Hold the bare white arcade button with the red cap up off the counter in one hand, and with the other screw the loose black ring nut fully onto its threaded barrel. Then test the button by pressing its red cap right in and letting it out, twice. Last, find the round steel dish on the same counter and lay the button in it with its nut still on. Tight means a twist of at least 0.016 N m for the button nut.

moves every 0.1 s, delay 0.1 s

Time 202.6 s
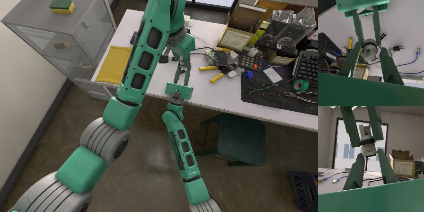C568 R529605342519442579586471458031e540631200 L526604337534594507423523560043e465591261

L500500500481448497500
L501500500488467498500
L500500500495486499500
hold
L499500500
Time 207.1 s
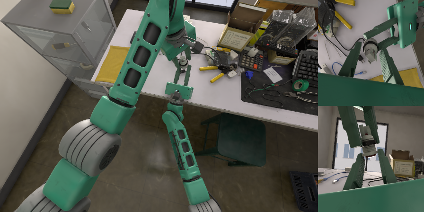C568 R529605342519442579586471458031e540631200 L526605337533594507425531441043e462578256

L500500500480444496500
L500500500480444496500
L500500500480445496500
L500500500480445496500
L500500500481445496500
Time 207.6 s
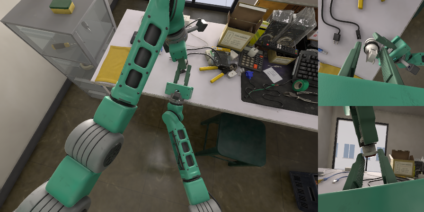C568 R529605342519442579586471458031e540631200 L526605337534594506512502401043e462581257

L500499500481445496500
L500500499480444496500
L500500500480444496500
L501500500480444496500e501502502
L501500500480445496500
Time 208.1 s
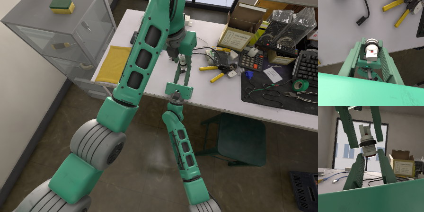C568 R529605342519442579586471458031e540631200 L526604337534594507587472459043e463585258

L500500500480444496500
L499500500480444496500
L500500500480445496500
L500500500480445496500
L500500501480444496500
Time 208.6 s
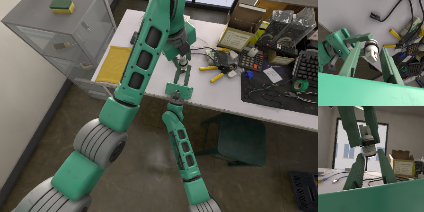C568 R529605342519442579586471458031e540631200 L526605337534594507575469558043e464587259

L500500500480444496500
L500500500480445496500
L500500500480445496500
L500500500480444496500
L500500500480444496500
